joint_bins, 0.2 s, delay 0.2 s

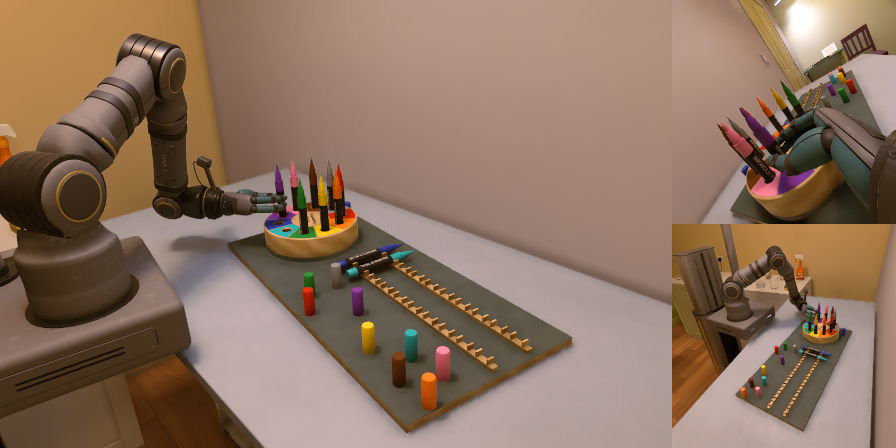R joints -33 55 23 110 81 -99 64, 451 187 99, 99 0 -16, 0 -100 2, 14, tips 13 26 105, 18 52 105, 4 52 105. Torso joints 551. Base. Camera 63 -745 474, 44 80 -40, 86 -51 -7

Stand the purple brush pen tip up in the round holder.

128 125 129 132 130 127 129 75 128 125 128 128 131 128 128 131 128 128 128 128 128
